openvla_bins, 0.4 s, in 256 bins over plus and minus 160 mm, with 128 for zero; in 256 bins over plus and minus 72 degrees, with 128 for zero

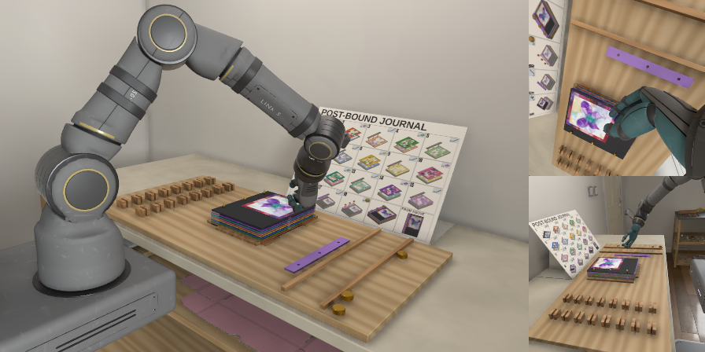R 65 33 970, -36 -1 93, 13 99 6, 13, tips 13 27 105, 18 52 105, 3 52 106. Base. Camera 1254, 5 -96 -28

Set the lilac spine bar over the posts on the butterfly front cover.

128 127 128 128 128 128 39 128 128 128 128 128 128 128 128 128 128 128 128
